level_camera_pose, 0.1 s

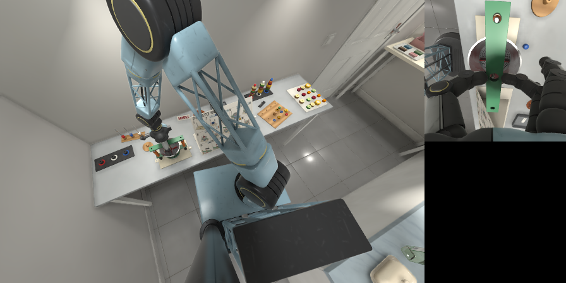R -287 801 394, 2 100 -3, -41 3 91, 24, tips 0 -27 157, 30 95 177, 0 21 159, -30 95 176. Base. Camera 982, 0 89 45, 100 0 0
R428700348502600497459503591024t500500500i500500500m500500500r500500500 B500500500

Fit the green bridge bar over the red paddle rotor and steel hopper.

R429704348501600498459503591010t500512494m500481490
